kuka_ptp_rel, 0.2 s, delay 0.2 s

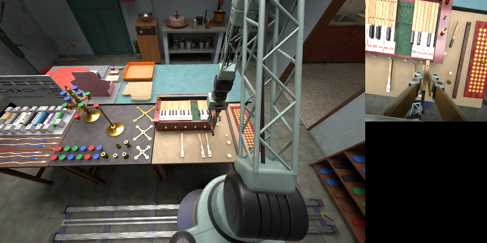R joints 19 48 132 2 0 -6, 552 -181 199, 0 0 -100, -26 -97 0, 11. Torso joints 341. Base. Camera 49 190 1001, 56 -17 -81, -28 -96 0

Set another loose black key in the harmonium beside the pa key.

PTP_REL {A1 -2.38, A2 0.86, A3 -5.19, A4 0.15, A5 4.31, A6 2.24}
GRIP(0.0)
